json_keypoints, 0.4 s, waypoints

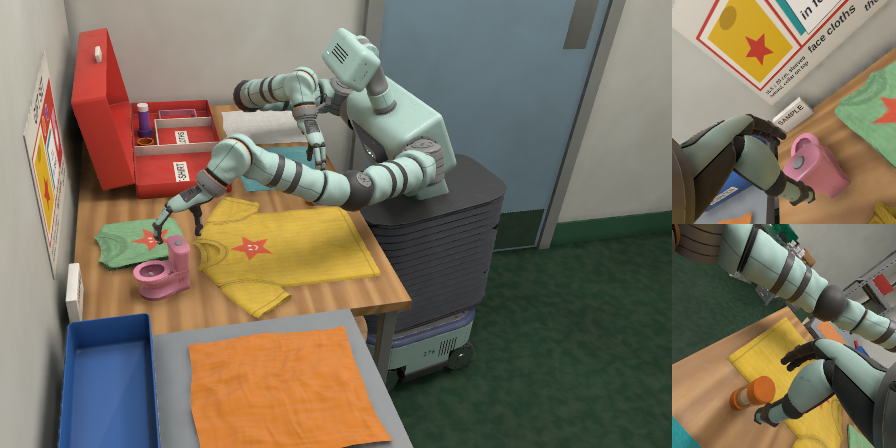R 431 114 897, 0 -1 -100, 9 100 -1, 65, tips 13 1 105, 18 78 106, 4 78 105. L 834 324 910, 13 1 -99, -99 -9 -13, 70, tips 13 2 104, 18 -81 105, 3 -81 105. Base. Camera 1082 1424 1671, -41 -73 -55, -89 44 7
{"right": {"points": [430.7, 115.3, 1017.5, 426.7, 72.3, 897.8, 434.7, 156.4, 897.2], "thumb": [12.8, 0.9, 104.9], "index": [18.0, 78.4, 105.7], "middle": [3.8, 77.6, 105.4]}, "left": {"points": [817.8, 323.1, 1029.2, 789.5, 319.8, 904.2, 878.4, 328.2, 916.3], "thumb": [12.9, 1.6, 104.3], "index": [17.7, -81.1, 105.4], "middle": [3.3, -81.2, 105.2]}, "base": [0.0, 0.0, 0.000]}

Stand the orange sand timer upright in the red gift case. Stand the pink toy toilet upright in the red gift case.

{"right": {"points": [431.6, 114.6, 1017.2, 427.6, 71.6, 897.6, 435.7, 155.8, 896.9], "thumb": [12.9, 1.2, 104.9], "index": [17.9, 78.0, 105.7], "middle": [3.8, 77.8, 105.4]}, "left": {"points": [816.9, 321.1, 1029.2, 788.5, 317.9, 904.2, 877.7, 326.3, 916.4], "thumb": [12.8, 1.6, 104.3], "index": [17.8, -81.1, 105.7], "middle": [3.2, -81.4, 105.3]}}
